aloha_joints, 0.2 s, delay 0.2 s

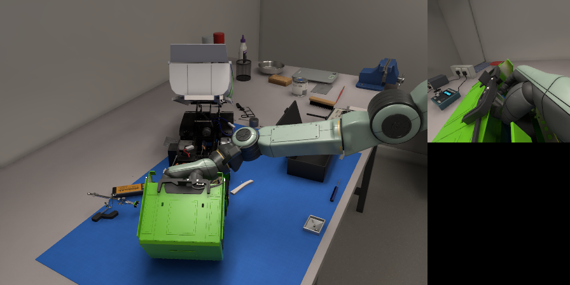R joints 30 51 26 67 -39 -24, 879 -249 127, 50 58 -64, 83 -53 17, 16, tips 20 32 148, 20 80 150, 8 54 76, -14 51 67. Torso joints 711. Camera 939 462 720, -21 -84 -49, -97 25 -2
[0.520, 0.892, 0.462, 1.166, -0.679, -0.426, 0.14, 0.020, 0.032, 0.148, 0.020, 0.080, 0.150, 0.008, 0.054, 0.076, -0.014, 0.051, 0.067, 0.711]

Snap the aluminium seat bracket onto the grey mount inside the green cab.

[0.523, 0.926, 0.378, 1.200, -0.660, -0.495, 0.01, 0.023, 0.063, 0.138, 0.025, 0.050, 0.139, 0.008, 0.055, 0.076, -0.014, 0.051, 0.068, 0.711]
